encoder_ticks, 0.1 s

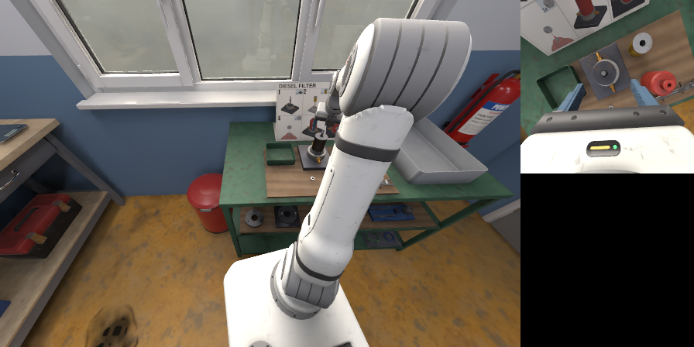R joints 31 14 104 -1 42 1, 533 -283 209, 28 -18 -94, -52 -85 1, 86. Torso joints 432. Camera 0 131 640, 63 -16 -76, -24 -97 0
2398,2206,3234,2039,2531,2063,86,432

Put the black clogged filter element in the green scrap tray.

2393,2214,3233,2042,2525,2059,86,432
